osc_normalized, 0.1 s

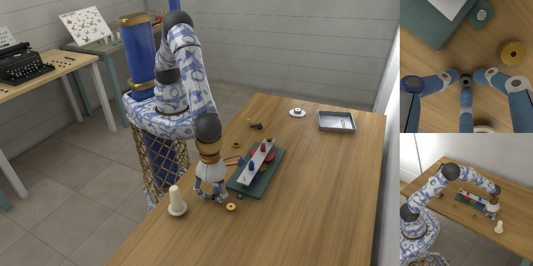R 543 -170 855, 0 0 -100, 53 -85 0, 23, tips 0 -20 146, 17 9 146, -16 10 146. Base. Camera 1027 -524 1504, -68 46 -57, 60 79 -8

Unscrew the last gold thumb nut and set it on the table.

[-0.006, 0.042, 0.052, 0.000, 0.001, -0.070, 0.56, 0.000, -0.018, 0.003, 0.012, 0.008, 0.001, -0.014, 0.008, 0.001, 0.000, 0.000, 0.000]
